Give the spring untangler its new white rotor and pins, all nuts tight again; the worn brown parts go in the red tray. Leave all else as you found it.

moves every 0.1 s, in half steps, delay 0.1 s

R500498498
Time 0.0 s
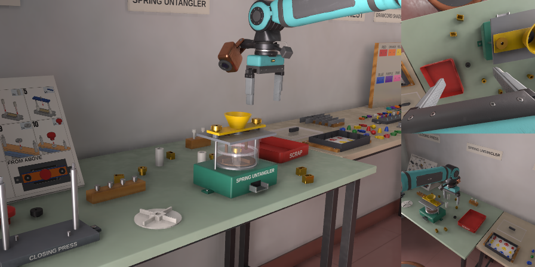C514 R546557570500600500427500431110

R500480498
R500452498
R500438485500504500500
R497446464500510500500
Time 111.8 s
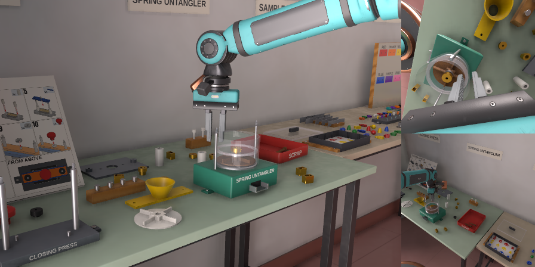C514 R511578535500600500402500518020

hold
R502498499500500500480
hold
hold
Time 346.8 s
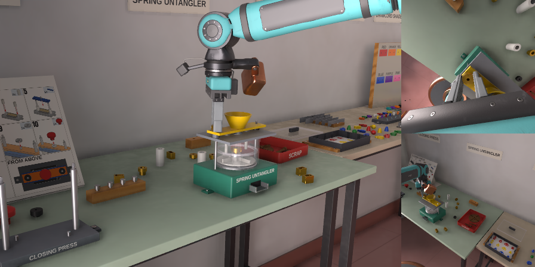C514 R511567521500600500491500600024

hold
hold
R502496500500504500500
hold
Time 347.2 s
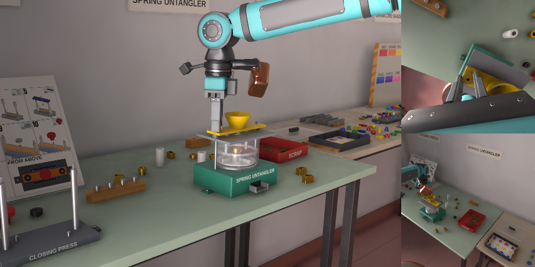C514 R511567521500600500519500598024

hold
R502496500500500500510
hold
hold
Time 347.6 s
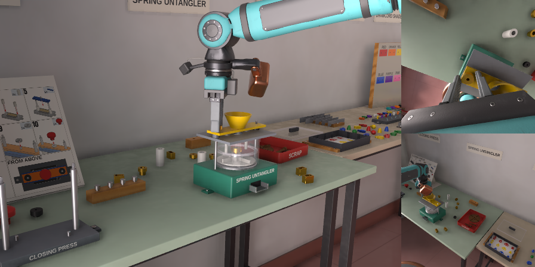C514 R511567521500600500519500598034

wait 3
R502482499
R502466499
R502448499
R501438502500498500500
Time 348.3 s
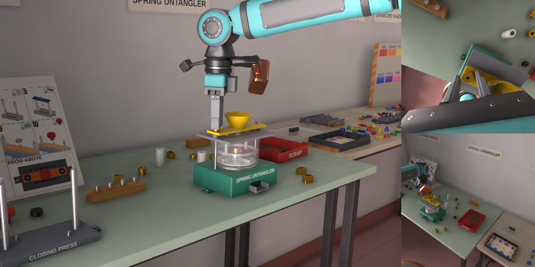C514 R511565521500600500519500598034

R497440520500490500500
R492450546500476500500
R485468583500454500500
R477484614500434500500
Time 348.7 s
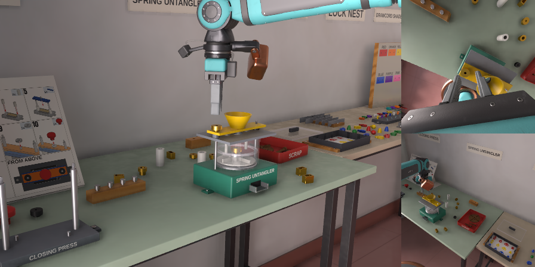C514 R510556525500600500513500599034

R473498636500414500500
R471506645500400500500
R472514650502388500500
R472522650502378500500
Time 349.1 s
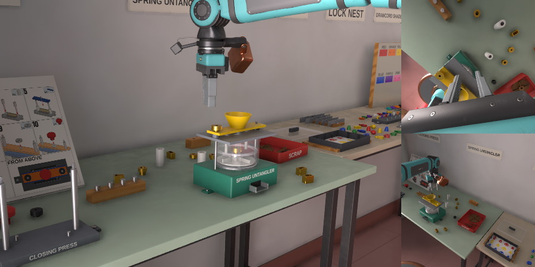C514 R506556544500600499470501595034

R472532650502372500500
R472542648501370502500
R472554641501370502500
R474568634501370502500
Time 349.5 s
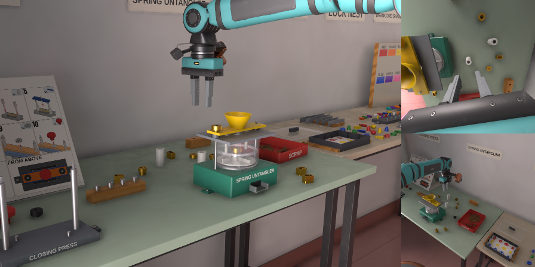C514 R502561566500600499418501558034

R477586620502374500500
R480604609502382500500
R484620585502392500500
R488628563501406502500
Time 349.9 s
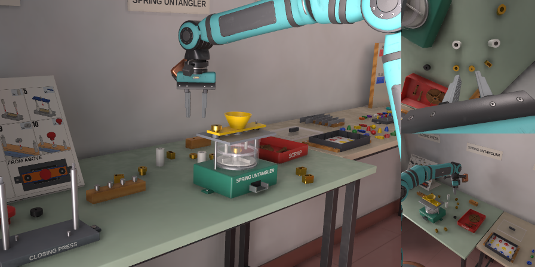C514 R498573584501600499400501497034

R492616539501426502500
R496594522501448502500
R499560510502468500500
hold
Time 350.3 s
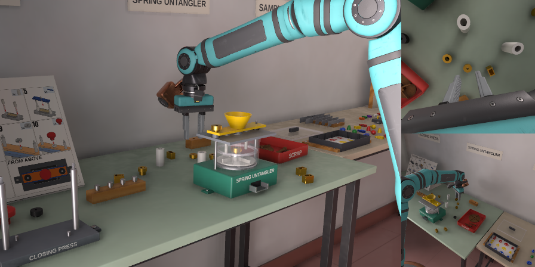C514 R496591591500600500408500460034

R502512500500494500500
hold
hold
hold
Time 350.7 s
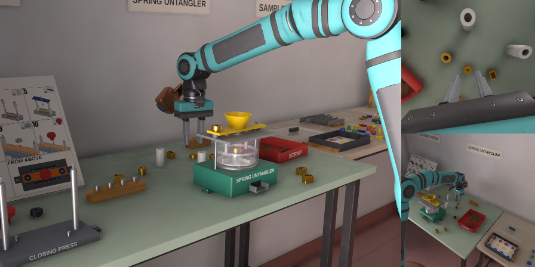C514 R497594591500600500410500455034

hold
hold
R500498498
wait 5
R503518497
R503538495
R503560495
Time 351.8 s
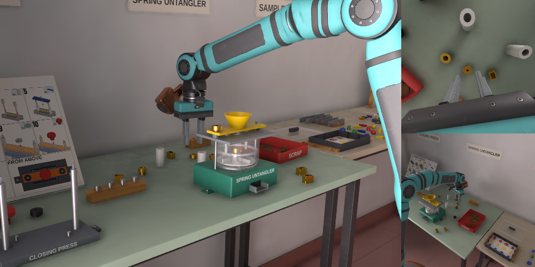C514 R496594591500600500410500456034

R503564497
R502550499
hold
hold
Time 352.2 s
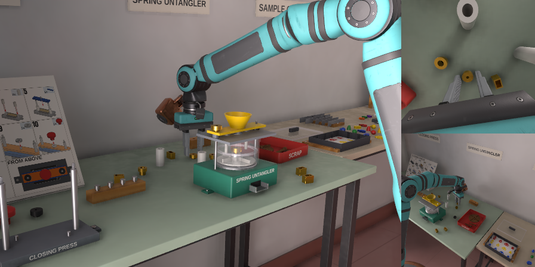C514 R497603591500600500410500456034

hold
hold
hold
R502498499500500500483
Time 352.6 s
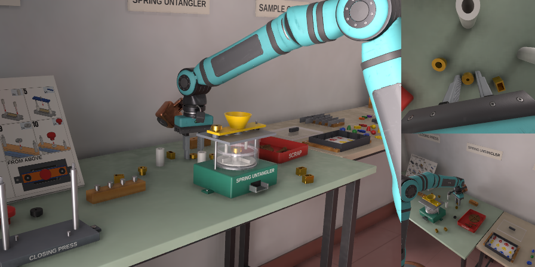C514 R497605591500600500410500456034

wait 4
R500498498500500500490
hold
hold
R500486500
R502470500500496500500
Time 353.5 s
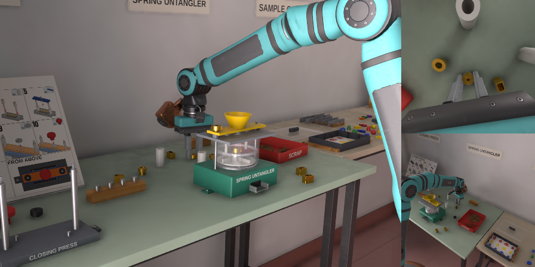C514 R497605591500600500410500456024

R505436497500470500500
R508402492502440500500
R515380483501404502500
R523372475500382502500
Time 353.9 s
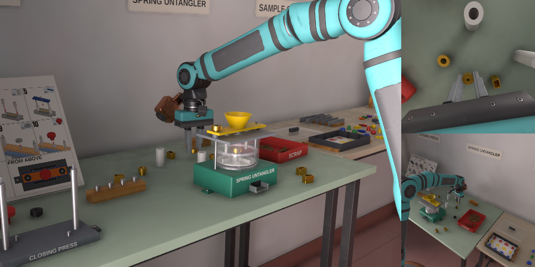C514 R497598591500600500416500446024

R532380465500368500500
R540390457500360500500
R546406448500358500500
R552420443498356500500
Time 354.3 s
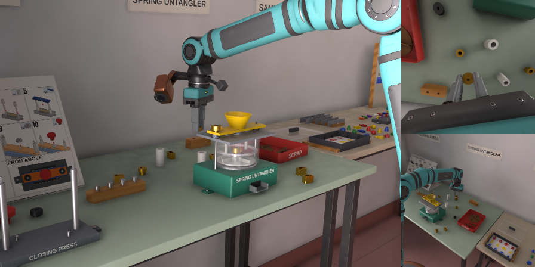C514 R500582587500600501456500410024

R557432438499358498500
R560442435499356498500
R563450432500356498500
R566458430500356500500
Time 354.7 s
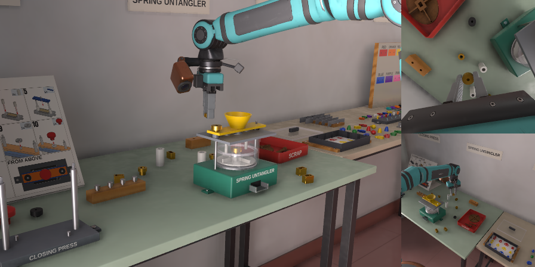C514 R509569577500600500537500407024

R568466427500358500500
R569472423498358500500
R573476418500358498500
R578480413500356498500
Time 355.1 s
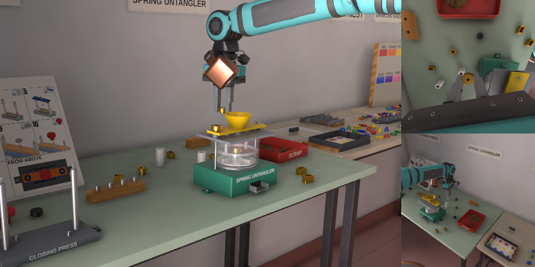C514 R518564567499600500590501457024

R584486406500360498500
R589492403500366500500
R578504415500390500500
R563512434500418500500
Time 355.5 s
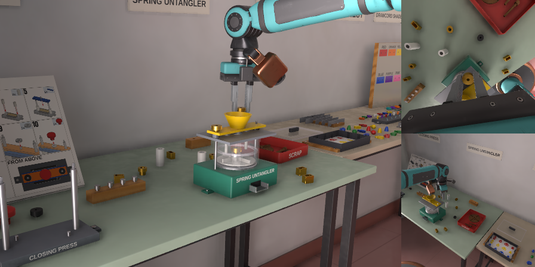C514 R530562553500600500596500528024

R538514458500450498500
R520510478
hold
hold
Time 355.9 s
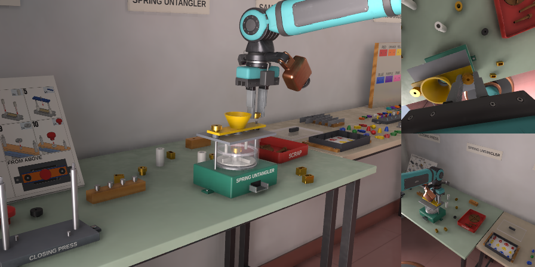C514 R538564545500600500580500560024

hold
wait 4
R502500499
R502504499
R502508499
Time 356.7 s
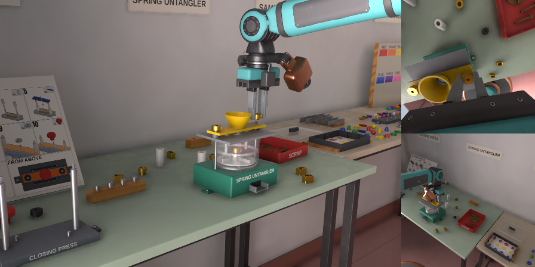C514 R538564545500600500579500561024

R500512498
R500510498
hold
R502502499
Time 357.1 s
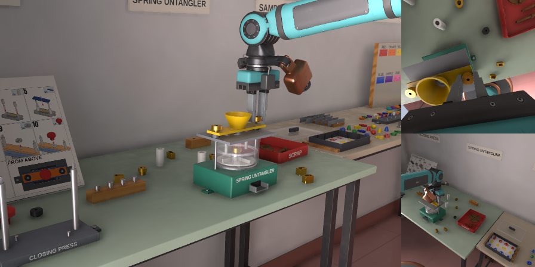C514 R538566545500600500579500561024

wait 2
R502500499
R502502499500506500500
R502502499500546500500
R502502499500592500500
R502502499500630500500
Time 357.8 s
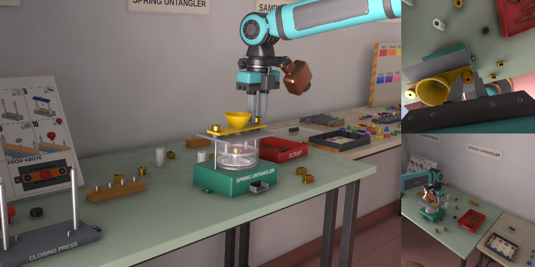C514 R538566545500600500580500560024

R502502499500650502500
R500502498500658502500
R500502498500660502500
R500502498500662502500
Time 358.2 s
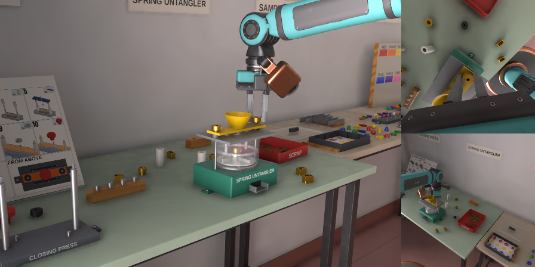C514 R538566545500600500600500492024

R500502498500662502500
R500500498500662502500
R500500498500662502500
R500500498500662500500
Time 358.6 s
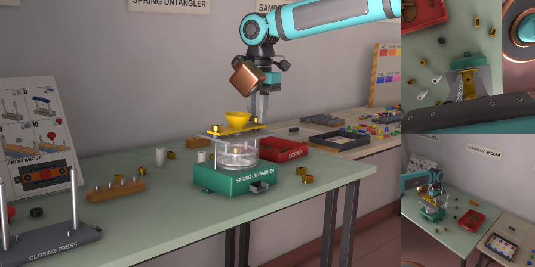C514 R538566545500600500569500428024

R500500498500662500500
R500500498500664500500
R500500498502664500500
R500500498502662500500
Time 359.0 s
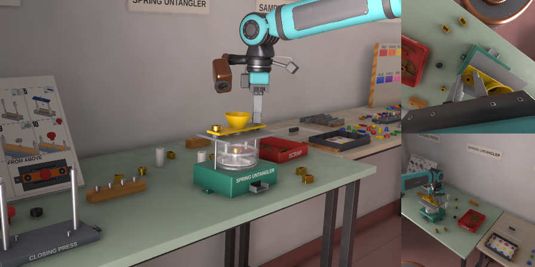C514 R538566545500600500482500402024

R500500498500662500500
R500500498500660500500
R502500499500662500500
R502500499500660500500
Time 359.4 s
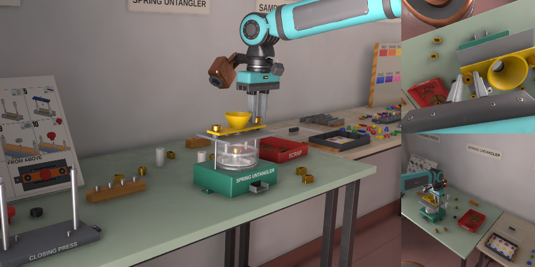C514 R538566545500600500415500447024

R502500499500662500500
R502500499500660500500
R502500499500662500500
R502500499500660500500
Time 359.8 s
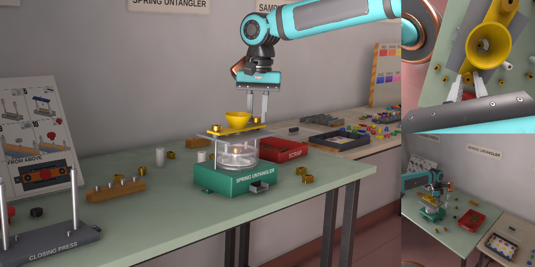C514 R538566545500600500404500528024

R502500499500662500500
R502500499500660500500
R502500499500660500500
R502500499498660500500
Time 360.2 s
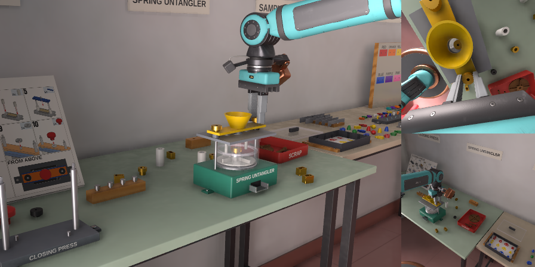C514 R538566545499600500447500585024

R502500499498654500500
R502500499498616500500
hold
hold
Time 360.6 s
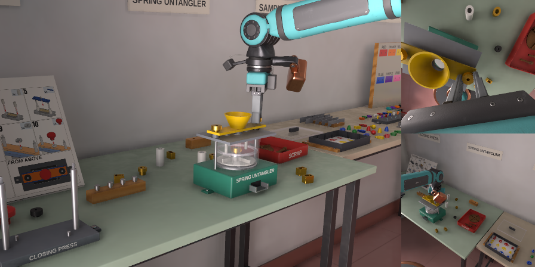C514 R538566545500600500532500595024

hold
R502500499500504500500
hold
hold
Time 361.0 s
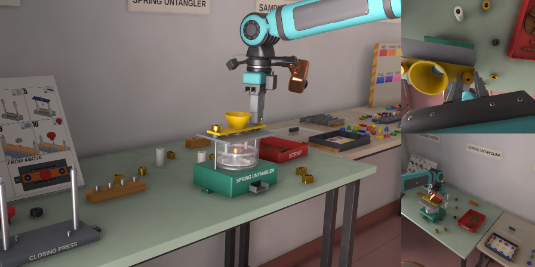C514 R538566545500600500545500589024

hold
R502498499500500500500
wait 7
R502498499500492500510
R502498499500458500507
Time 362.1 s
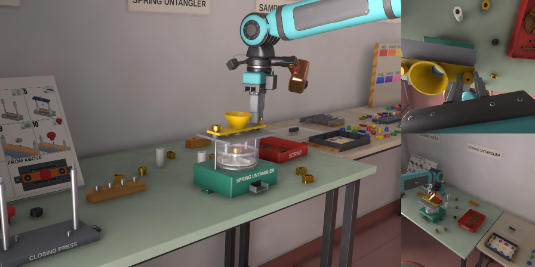C514 R538566545500600500546500589024

R502500499500418500500
R500500498500382500500
R500500498500360500500
R500498498500348500500
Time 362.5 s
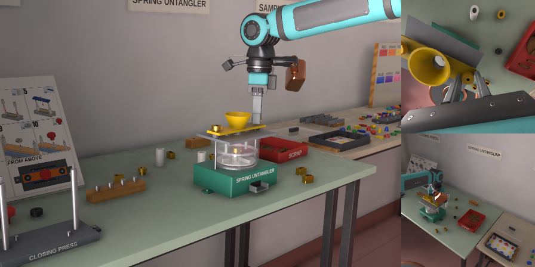C514 R538566545500600500508500600031

R502498499500342500500
R502498500500340500500
R502498500502340500500
R500498500502340500500
